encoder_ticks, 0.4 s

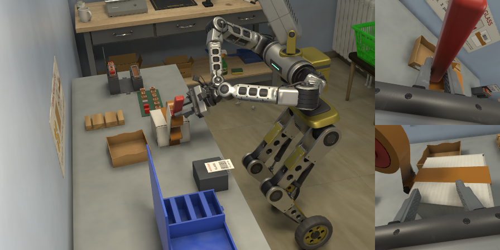R joints 121 4 -132 102 29 -52 124, 574 43 120, 89 26 -37, 28 -96 0, 66. L joints 120 54 -116 96 -113 27 83, 639 231 237, 87 -30 -38, -3 -81 59, 22. Torso joints 279. Base. Camera 980 1715 1096, -21 -83 -52, -96 28 -6
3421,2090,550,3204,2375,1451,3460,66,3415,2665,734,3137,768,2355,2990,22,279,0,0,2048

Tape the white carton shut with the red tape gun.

3421,2097,557,3210,2389,1455,3443,66,3436,2659,729,3130,800,2359,2974,10,280,0,0,2048
